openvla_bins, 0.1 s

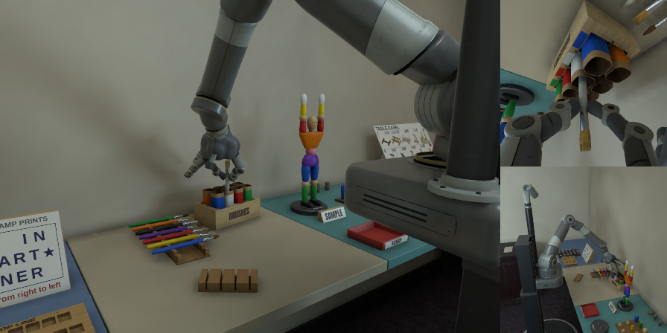R -72 26 1103, 10 68 73, -95 -15 27, 7, tips 0 -17 176, 30 119 162, 0 14 178, -30 116 164. Base. Camera 403, 0 -98 -20

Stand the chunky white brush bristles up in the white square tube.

128 130 129 128 128 128 0 128 128 128 128 128 128 128 128 128 128 128 128 128 128 128
